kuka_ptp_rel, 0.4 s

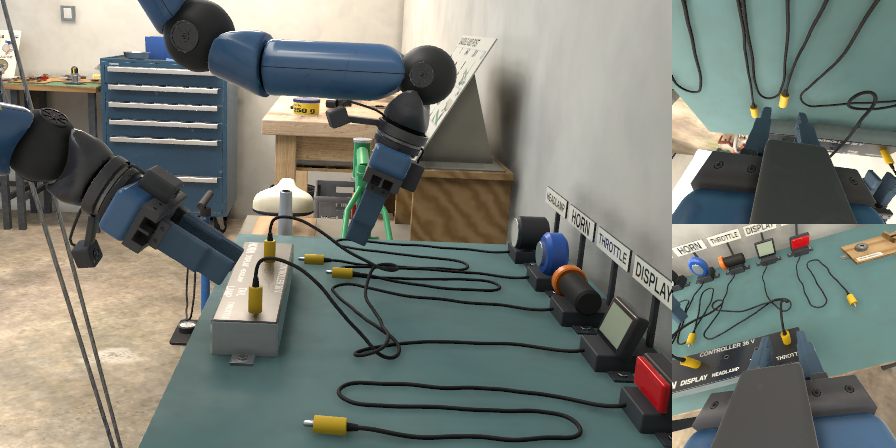R joints -45 -38 115 -61 -50 81, 350 -159 953, 86 -9 -50, -11 -99 0, 36. L joints -16 28 63 4 -110 11, 503 77 931, -34 3 -94, -10 -100 0, 36. Torso joints 816. Base. Camera 456 -947 1201, 1 97 -25, 100 0 4

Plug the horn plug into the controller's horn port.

R: PTP_REL {A1 10.98, A2 -0.70, A3 16.88, A4 27.38, A5 -9.28, A6 -32.27}
L: PTP_REL {A1 0.15, A2 1.90, A3 -9.56, A4 0.56, A5 3.47, A6 -0.45}
L: GRIP(24.0)
